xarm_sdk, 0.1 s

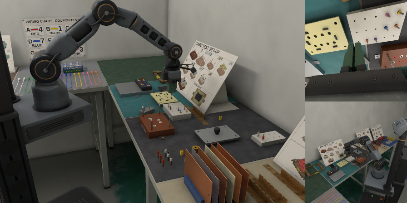R 543 -233 103, 0 0 -100, -45 -89 0, 2. Base. Camera -333 -1030 557, 63 67 -40, 73 -69 -1
arm.set_servo_cartesian([542.9, -233.2, 103.0, -180.0, -0.1, -26.5])
arm.set_gripper_position(16)
base.move(0.0, 0.0, 0.0)

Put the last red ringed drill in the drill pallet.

arm.set_servo_cartesian([556.0, -179.5, 105.0, -179.7, 0.2, -26.5])
arm.set_gripper_position(0)
base.move(0.1, 0.0, 0.0)
